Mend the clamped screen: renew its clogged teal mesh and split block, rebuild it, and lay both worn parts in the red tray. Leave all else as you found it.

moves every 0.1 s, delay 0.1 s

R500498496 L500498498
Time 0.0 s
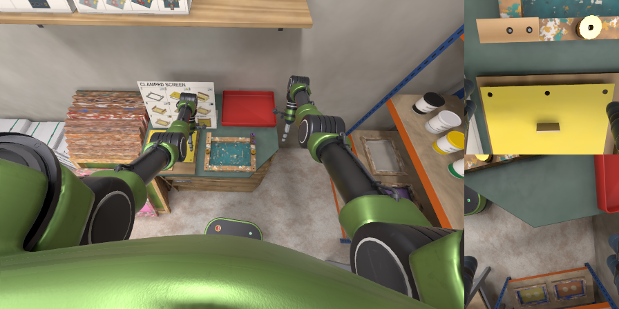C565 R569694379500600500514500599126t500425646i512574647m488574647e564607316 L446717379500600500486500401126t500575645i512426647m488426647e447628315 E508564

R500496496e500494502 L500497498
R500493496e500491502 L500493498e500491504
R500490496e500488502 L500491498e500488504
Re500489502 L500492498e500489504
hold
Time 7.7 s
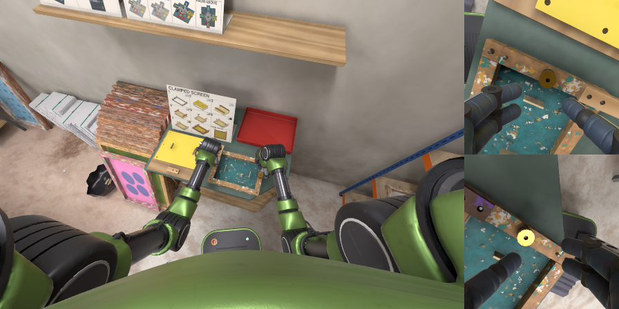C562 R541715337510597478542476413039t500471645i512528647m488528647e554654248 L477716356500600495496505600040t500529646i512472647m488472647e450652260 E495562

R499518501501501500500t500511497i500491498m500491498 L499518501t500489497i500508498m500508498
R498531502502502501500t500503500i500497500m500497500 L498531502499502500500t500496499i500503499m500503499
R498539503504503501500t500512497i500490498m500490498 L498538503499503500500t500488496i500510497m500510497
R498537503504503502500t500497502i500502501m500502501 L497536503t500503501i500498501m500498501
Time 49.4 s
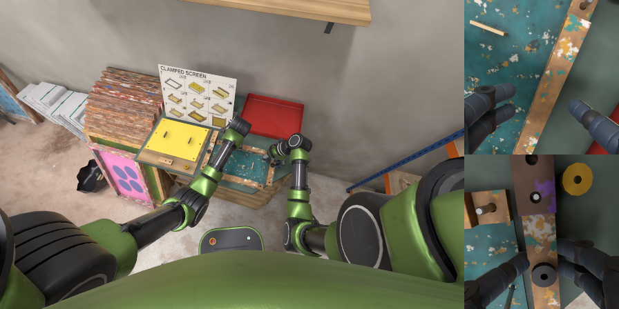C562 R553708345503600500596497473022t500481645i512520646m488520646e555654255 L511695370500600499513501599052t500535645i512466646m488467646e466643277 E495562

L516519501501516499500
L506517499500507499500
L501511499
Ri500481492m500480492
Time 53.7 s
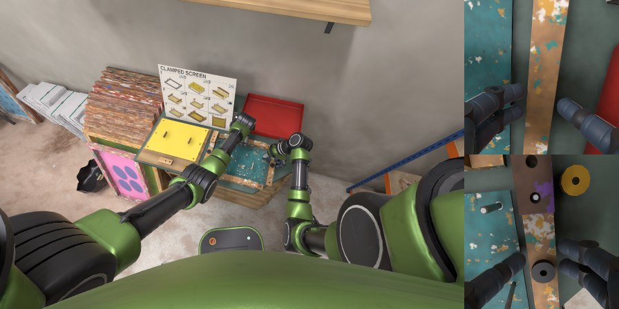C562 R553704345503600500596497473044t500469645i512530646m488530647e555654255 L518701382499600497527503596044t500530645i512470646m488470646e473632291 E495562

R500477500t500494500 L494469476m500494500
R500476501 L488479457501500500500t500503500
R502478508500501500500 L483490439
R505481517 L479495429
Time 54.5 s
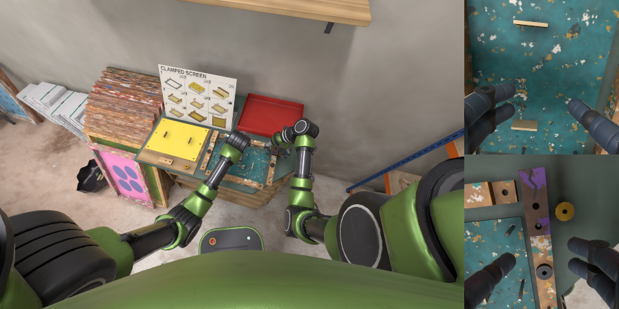C562 R557694357501600500596498471051t500465645i512534646m488534646e557652268 L509694345500600500527500596052t500535645i512466646m488466647e456652258 E495562

R507504527501501501500 L481505432
R506508520 L484511443500500500500
R503510511 L489517462
R502510505 L493520480
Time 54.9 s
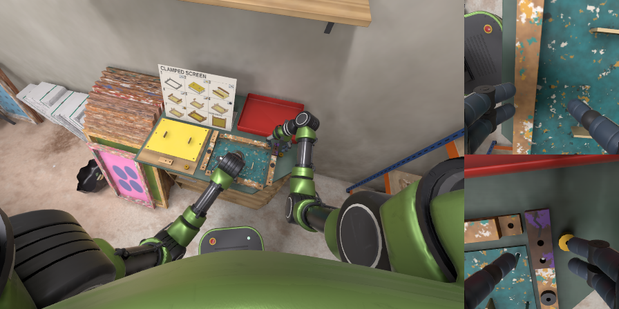C562 R559697366500600500596500471051t500465645i512534646m488534646e559650276 L503698325500600500527500596052t500535645i512466646m488466647e445654241 E495562

L497515492
R500503501
L500503498
hold
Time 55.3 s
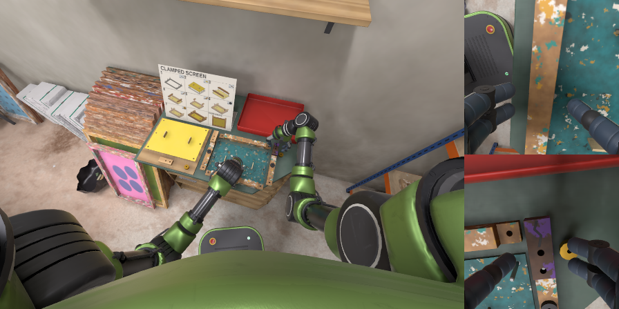C562 R559699366500600500596500471051t500465645i512534646m488534646e559650276 L502701324500600500527500596052t500535645i512466646m488466647e444654239 E495562

hold
hold
R499505498500499500500t500508500i500492500m500492500 L499507499t500492501i500508501m500509500
R499511498500498500500t500512500i500488500m500488500 L499514500t500489501i500512501m500512500
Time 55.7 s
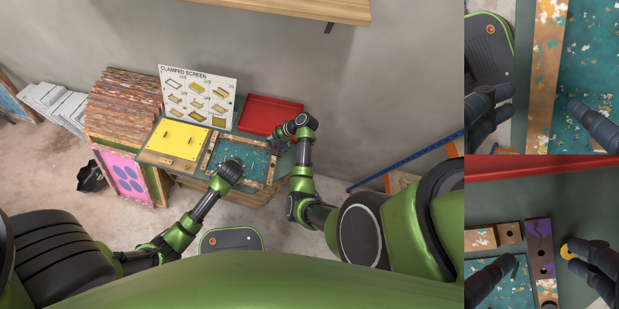C562 R559699366501600500596500471049t500467645i512533646m488533646e559650276 L502702324500600500527500596049t500534645i512467646m488468647e444654240 E495562

R499513498t500512500m500488500 L499516500t500489500i500512500m500513499
R499510499t500512500i500488500m500488500 L499512499t500488500i500513500m500512500
Rt500503500i500498500m500498500 L499507499t500493498i500506498m500506498
Rt500510497i500492498m500492498 Lt500485494i500511496m500511496
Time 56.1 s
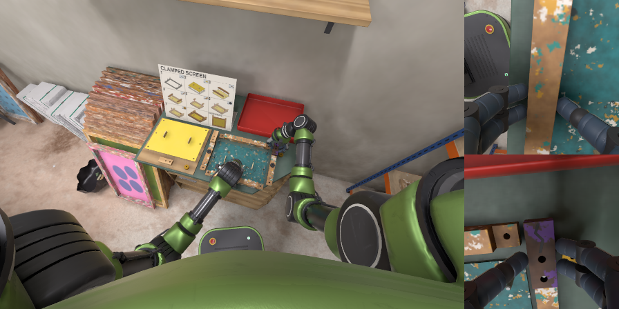C562 R559703366500600500596500472025t500479646i512521647m488521647e559650276 L502706324500600500527500596025t500522646i512480647m488480647e444654239 E495562

Rt500519492i500486495m500485495 Lt500478490i500517493m500518493
Rt500525488i500481492m500480492 L500500499t500476489i500518493m500519493
R499495499t500523489i500481493 L500494499i500519493m500520493
R499489499t500523489i500479492m500479492 L500486499
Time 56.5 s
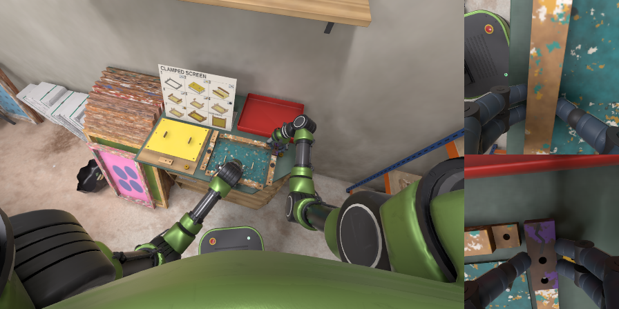C562 R559702366500600500596500472022t500482644i512520646m488520646e559650276 L502706324500600500527500596022t500519644i512480646m488481646e444654239 E495562

R499484499 L499477499
R500483499 L499472499m500520492
R502482502500503500500 L499471499
R506482506500509500500 L500474500
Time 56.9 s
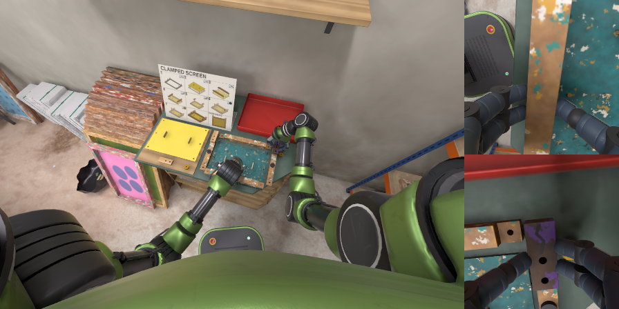C562 R559698366500600500596500472022t500482644i512520646m488520646e559650276 L502698324500600500527500596022t500520644i512481646m488481646e444654240 E495562

R513487515499519500500 L502480508
R520493524499530500500 L505486519
R526497532499539500500 L510492536
R530498537500545500500 L514496551499500500500
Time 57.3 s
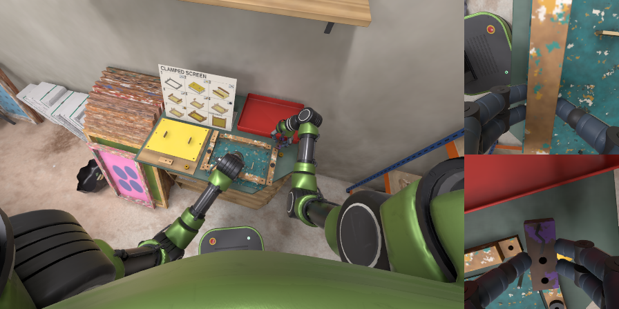C562 R565695373500600499583499444022t500482644i512520646m488520646e561648280 L504693330500600500527500596022t500520644i512480646m488481646e448654245 E495562

R533499539500548499500 L518498565
R534499539500550499500 L520498574
R533498539500550498500 L521498578500501500500
R531499538501548498500 L521498579500501500500
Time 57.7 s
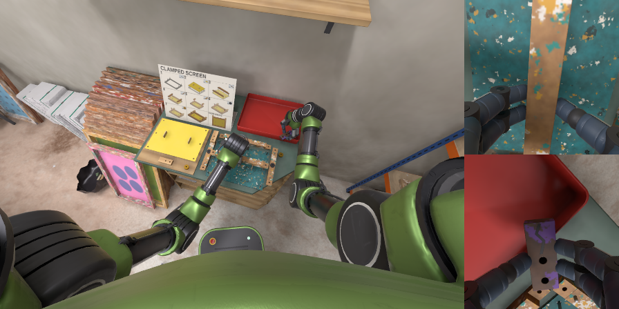C562 R578695388500600497532497405022t500482644i512520646m488520646e563645288 L511693357500600498527502596022t500520644i512481646m488481646e460649265 E495562

R526507532501540498500 L521499576500500500500
R519517525501531498500 L519502570500500500500
R511526514501519499500 L514512552
R505530506501509499500 L508523532
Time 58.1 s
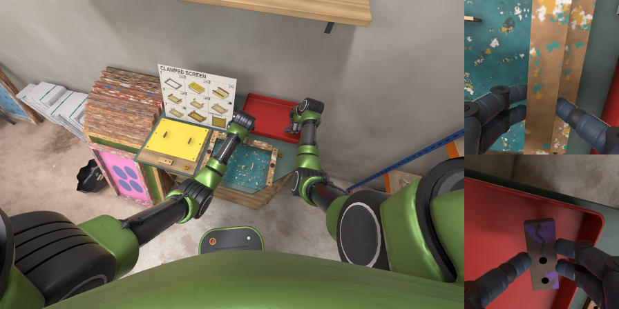C562 R584700396499600497500497400022t500482644i512520646m488520646e564640295 L517694377499600497528503596022t500519644i512481646m488481646e470636286 E495562

R501528500 L503526513
R499521498 L501521504
L500512499
R499505498
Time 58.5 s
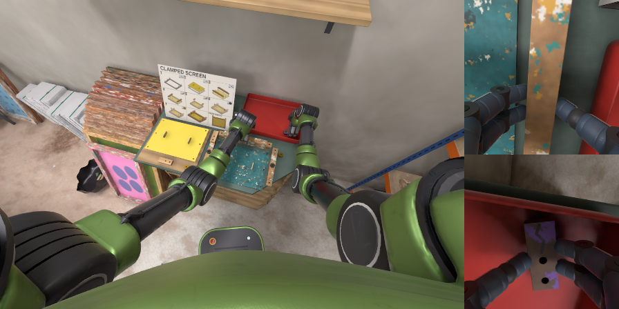C562 R585708396500600498497498400021t500482644i512520646m488520646e565640296 L518702381499600497527503596022t500519644i512480646m488481646e472633291 E495562

hold
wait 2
R499499499t500511496i500489497m500489496 Lt500488496i500510497m500511497
Rt500499500i500499500m500499500 L499500499t500499500i500501500m500501500
R499498499t500499500i500501500m500501500 Lt500502500i500499500m500499500
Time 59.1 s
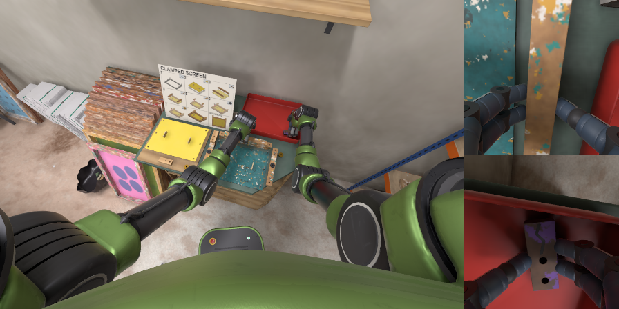C562 R585708396500600498497498400022t500481644i512521646m488521646e565640296 L519702382500600498528502596023t500520644i512480646m488480646e472633291 E495562

R499496499t500498500i500503500m500503500 L499498499t500503500i500497500m500497500
R499488499t500498500i500504500m500504500 L499491499t500503500i500496500m500497500
R499478499t500497500i500504500m500504500 L497482499500498500500t500503500m500496500
R498467497500499500500t500497500 L486477498501492500500i500497500m500496500
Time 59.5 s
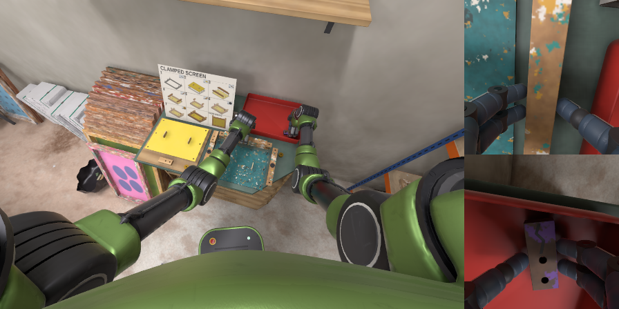C562 R584706396500600498497498400029t500478644i512524646m488524647e564640295 L518701381500600498527502596029t500523644i512477646m488477646e472633290 E495562

R494462493501496500500t500496500m500502500 L472478497503485499500t500503501i500497500
R481469482502488499500t500497501i500501500 L457486496504477499500m500498500
R467480468504480499500t500497501i500501500m500501500 L447493497505470498500t500503501
R456491458505473498500 L441498497505466498500m500499500
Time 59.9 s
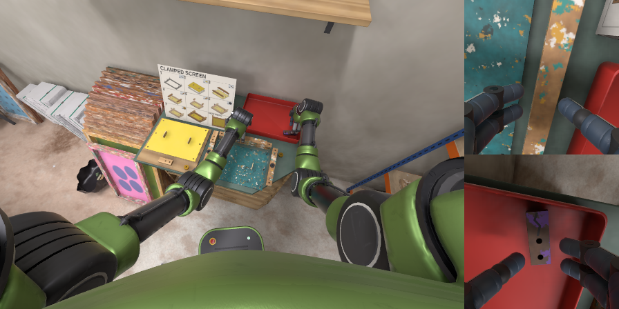C562 R581695393501600499505499400035t500474645i512526646m488526647e562644289 L509695381501600501509499600036t500526645i512474646m488474646e466639285 E495562

R450497452506469497500 L438499497506465497500
R448499450506467497500t500499500 L438499497506465497500
R448500450506466496500 L438499497505465496500
R448500450505466496500 L439500497505465495500
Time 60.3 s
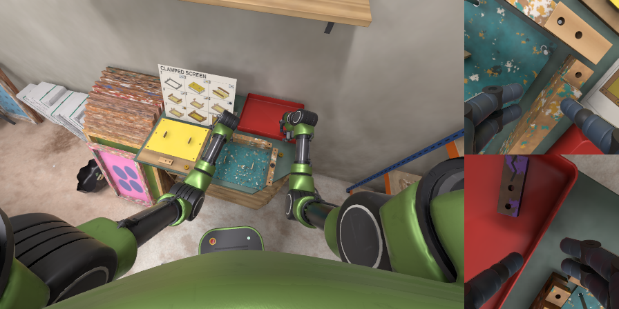C562 R565694378503600507540506408037t500472645i512527646m488527647e557651270 L488694381503600508468493594038t500528645i512473646m488473647e459644279 E495562

R448501450505466495500 L439500497505465495500
R448501450505467494500 L439500497504466494500
R448500450505467494500 L439500497504466494500
R448500450504467493500 L439500497504466493500
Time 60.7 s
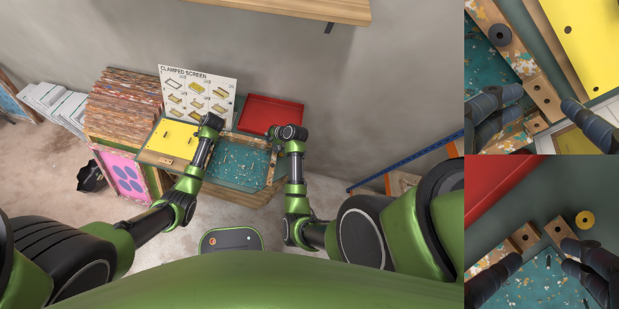C562 R545694359506598517576506435037t500472645i512527646m488527647e554654253 L465695381506598516428493569038t500528645i512473646m488473647e453646275 E495562

R449501451504467493500 L440500496504466493500
R454506455504471493500 L445501497503469493500
R462512462503476494500 L453503498503474493500
R475519475502484496500 L467508498502481495500
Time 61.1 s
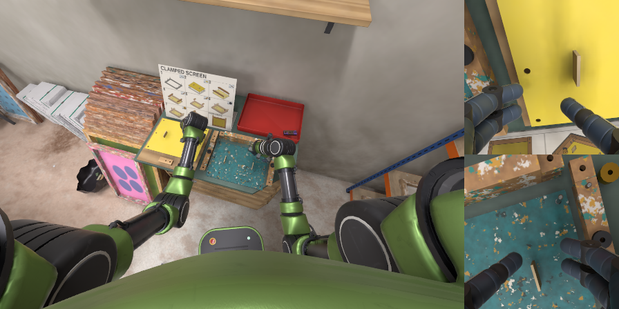C562 R530696345508597524594501465037t500472645i512527646m488527647e555654240 L446695380508597523408498538038t500528645i512473646m488473647e448647275 E495562

R487522487 L480513498501489497500
R495517495 L491511499
R499508498 L497506499500498500500
hold
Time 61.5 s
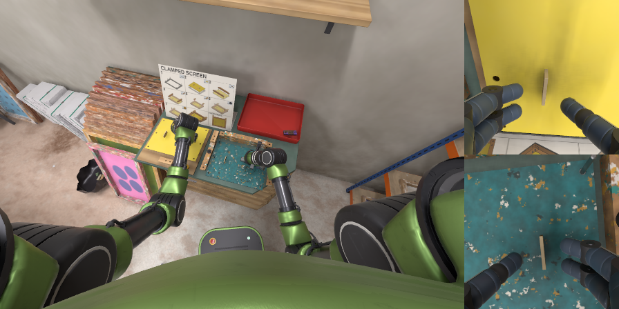C562 R526701342508596525596500472037t500472645i512527646m488527647e556654238 L441699380508597524404501529038t500528645i512473646m488473647e447647275 E495562

hold
hold
hold
R500507500500499500500t500505500i500495500m500495500 L500506499t500495500i500505500m500505500
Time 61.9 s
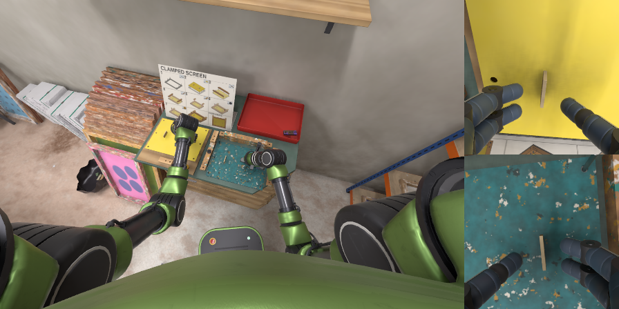C562 R526702341507597525596500472037t500472645i512527646m488527647e556654238 L441699380508597525404500528038t500528645i512473646m488473647e447647275 E495562

R501514500 L499513500
R501516500m500495500 L499515499t500495500
R501512499t500505500i500495500m500495500 L499512499t500495500i500505500m500505500
R501507499t500505500i500495500m500495500 L500506499t500495500i500505500m500505500
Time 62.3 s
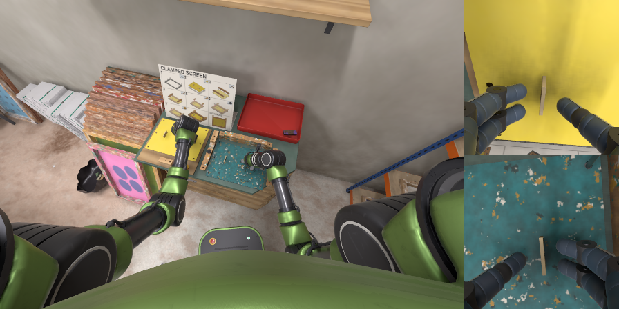C562 R526706341507597525596500473028t500477645i512522646m488522647e556654238 L441703380508597524404500528028t500523645i512478646m488478646e447647275 E495562

Rm500495500 Lt500495500m500505500
R500500499t500505500i500495500m500495500 Lt500495500i500505500m500505500
Rt500505500i500495500m500495500 Lt500495500i500505500m500505500
Rm500495500 Lt500495500m500505500
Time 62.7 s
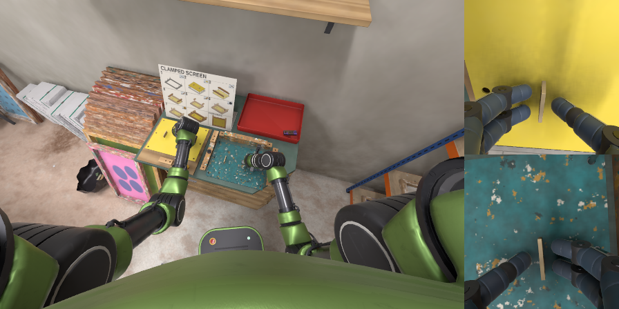C562 R527707341507597525596500473017t500482645i512517646m488516647e556654238 L441704380508597525404500528017t500517645i512483646m488483647e447647275 E495562

Rt500505500i500495500m500495500 Lt500495500i500505500m500505500
Rt500505500i500495500m500495500 Lt500495500i500505500m500505500
Ri500495500m500495500 Lt500495500i500505500m500505500
Rt500505500i500495500m500495500 Lt500495500i500505500m500505500
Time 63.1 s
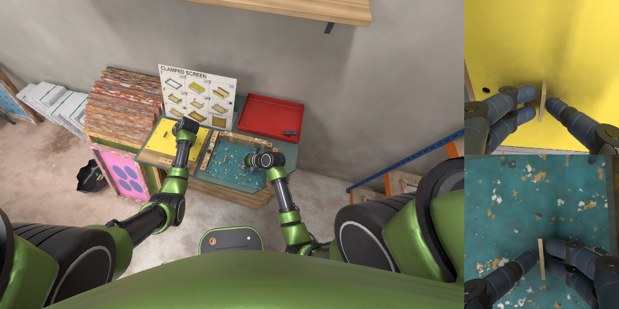C562 R527707341507597525596500473006t500488645i512511647m488511647e556654238 L441704380508597525404500528006t500511646i512489647m488489647e447647275 E495562

Rt500505500i500495500m500495500 Lt500495500i500505500m500505500
Rt500500501i500495500m500499500 L500500499t500499500i500501500m500501500
Rt500505497i500496498m500495497 Lt500489494i500508496m500509496
Rt500517490i500487493m500486492 Lt500477486i500517491m500518490
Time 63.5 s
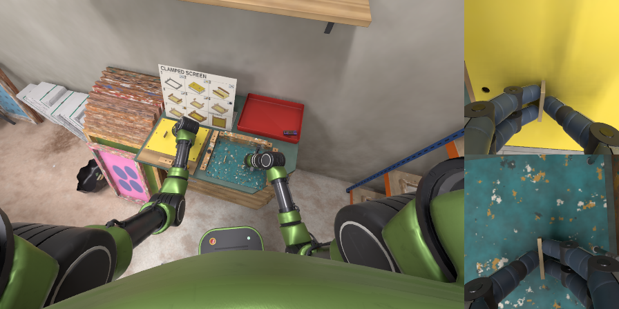C562 R527707342507597525596500473001t500490646i512508647m488508647e556654238 L441704380508597525404500528000t500509646i512491647m488491647e447647275 E495562

Rt500528482i500479488m500477488 Lt500469478i500525486m500525485
Rt500530480i500477487m500476487 Lt500471480i500524487
Ri500477487m500476487
hold
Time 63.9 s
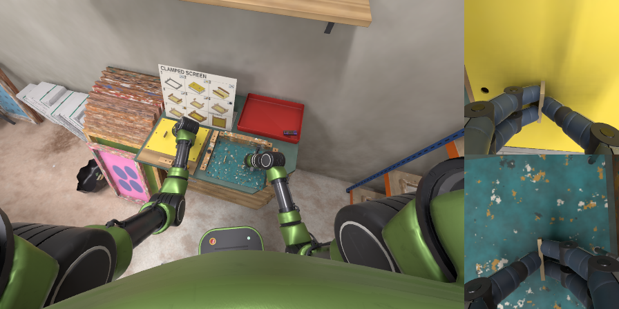C562 R527707341507597525596500473000t500492644i512507646m488507646e556654238 L441704380508597524404501528000t500507644i512492646m488492646e447647275 E495562

R500498499t500528482
R500491499
R500481499
R500471499
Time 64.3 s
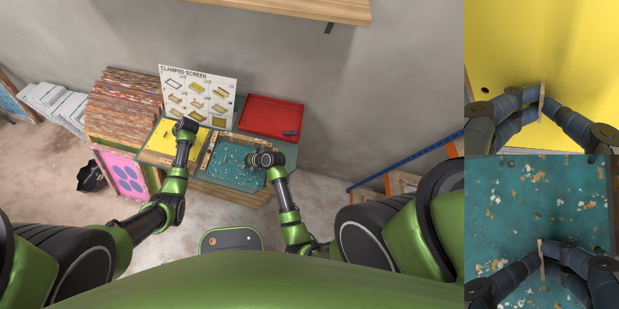C562 R527705341507597525596500473000t500492644i512507646m488507646e556654238 L441704380508597524404501528000t500507644i512492646m488492646e447647275 E495562

R500464499
R500464499
R500468499
R500479499
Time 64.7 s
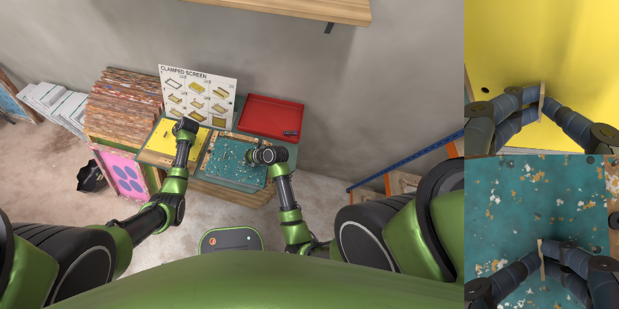C562 R527693341507597525596500473000t500492644i512507646m488507646e555654239 L441704380508597524404501528000t500507644i512492646m488492646e447647275 E495562

hold
hold
hold
hold
R506494502
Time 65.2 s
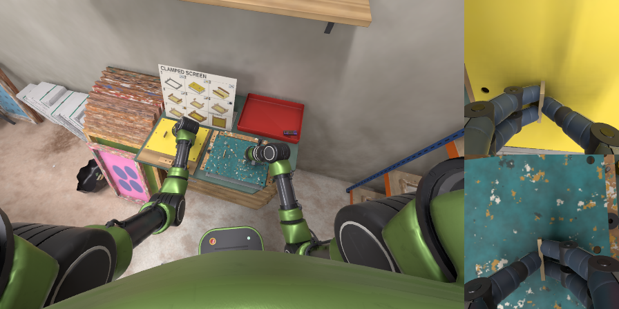C562 R527691341507597525596500473000t500492644i512507646m488507646e555654239 L441704380508597524404501528000t500507644i512492646m488492646e447647275 E495562

R514491505
R528491511500501500500
R541495518
R553497527
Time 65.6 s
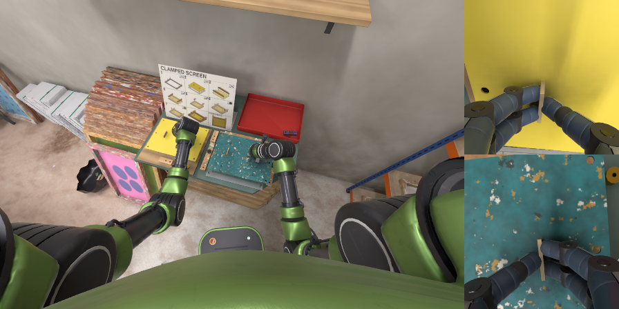C562 R535688345507597525596500473000t500492644i512507646m488507646e554654242 L441704380508597524404501528000t500507644i512492646m488492646e447647275 E495562

R558498536500501499500
R555499548
R547499557499501498500
R537499565
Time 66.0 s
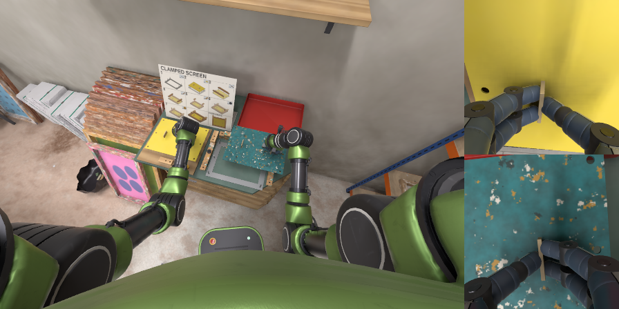C562 R553688360508597524596499472000t500492644i512507646m488507646e555654258 L441704380508597524404501528000t500507644i512492646m488492646e446647275 E495562

R530498569500501498500
R526498571500500498500
R524497572500500498500
R523497573500500498500
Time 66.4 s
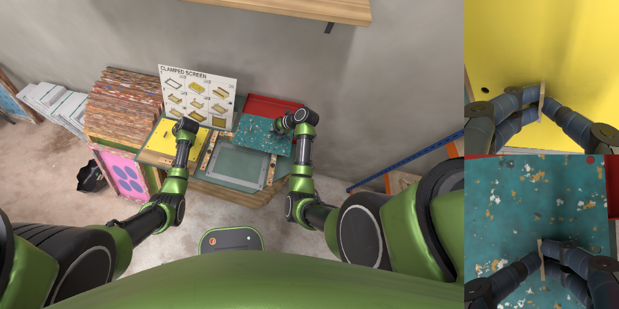C562 R563689384510597523596497471000t500492644i512507646m488507646e560647282 L441704380508597524404501528000t500507644i512492646m488492646e446647275 E495562

R523498572500500498500
R521500568501500498500
R519504561501500498500
R513514543
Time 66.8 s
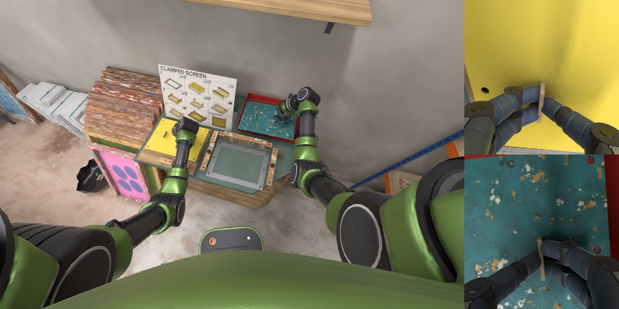C562 R571689408512597522596494472000t500492644i512507646m488507646e565633305 L441704380508597524404501528000t500507644i512492646m488492646e446647274 E495562

R507524524
R502531508i500476486
R500532501
R499526499
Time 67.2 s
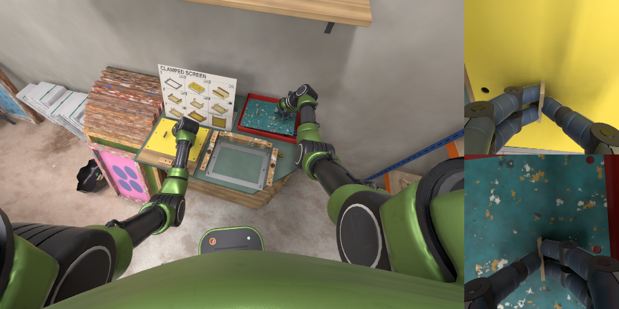C562 R573699415513597523596494472000t500492644i512507646m488507646e567626313 L441704380508597524404501528000t500507644i512492646m488492646e446647274 E495562

R499519498 Lt500472482i500524487m500525486
R499510498
hold
hold
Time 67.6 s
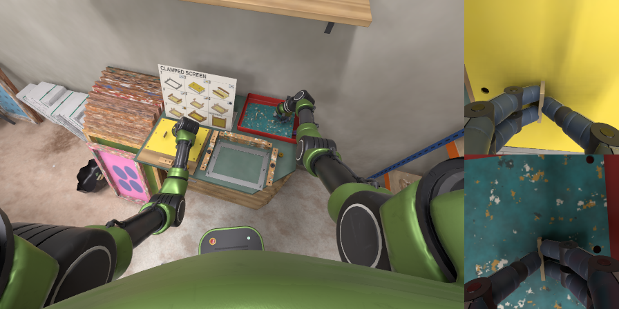C562 R573704415513596523596494472000t500492644i512507646m488507646e567624315 L441704380508597524404501528000t500507644i512492646m488492646e446647274 E495562

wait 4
R499498499
hold
hold
hold
Rt500515492i500487494m500487494 L500491499
R499497498t500501500i500499500m500499500 L500482499
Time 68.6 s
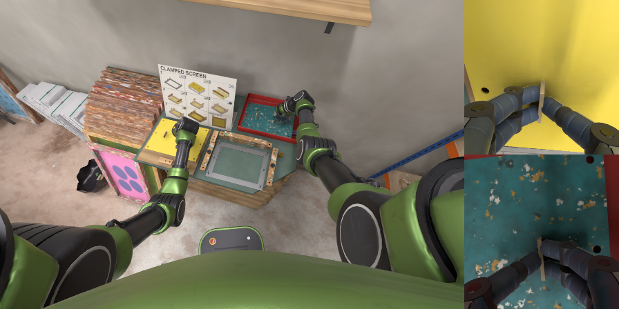C562 R573704415513596523596494472000t500492644i512507646m488507646e567624315 L441704380508597524404501528000t500507644i512492646m488492646e446647274 E495562

Rt500499500i500501500m500501500 L500474499
R500495498t500498500i500503500m500503500 L502471498
R500489498t500497499i500504499m500504499 L512473493
R500480497t500492500i500509500m500509500 L526478487
